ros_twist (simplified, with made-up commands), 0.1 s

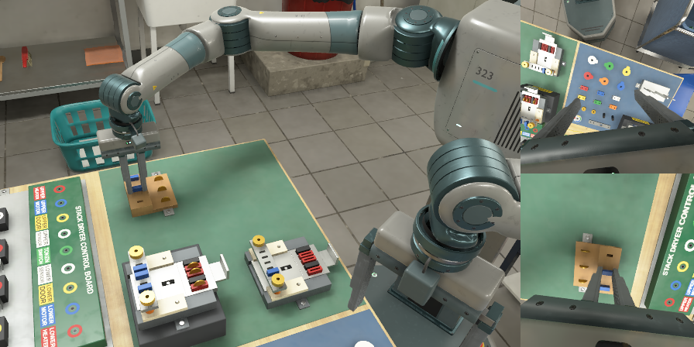R 612 -604 43, 0 0 -100, 89 -45 0, 23. L 682 92 294, 0 0 -100, 0 100 0, 128. Base. Camera 1069 154 845, -58 -48 -66, -67 74 5

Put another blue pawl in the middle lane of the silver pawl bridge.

right_twist: {linear: {x: -0.003, y: -0.001, z: 0.010}, angular: {x: 0.00, y: 0.00, z: 0.00}}
right_gripper: {position: 0.000}
left_twist: {linear: {x: 0.000, y: 0.000, z: 0.000}, angular: {x: 0.00, y: 0.00, z: 0.00}}
left_gripper: {position: 0.128}
cmd_vel: {linear: {x: 0.000, y: 0.000}, angular: {z: 0.00}}
